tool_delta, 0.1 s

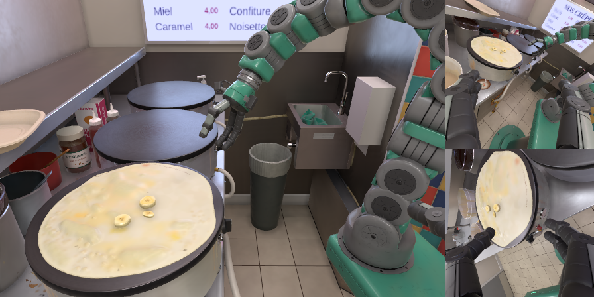R -21 319 647, -52 76 -39, 42 62 66, 83, tips 0 -51 145, 12 49 147, -12 49 147. L 129 211 172, -42 33 84, 77 -37 53, 126, tips 0 75 145, 12 -74 147, -12 -74 147. Camera 1466, 0 47 88, 100 0 0

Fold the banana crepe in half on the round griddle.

R504495538494496516501t500500500i500500500m500500500 L500500500500500500500
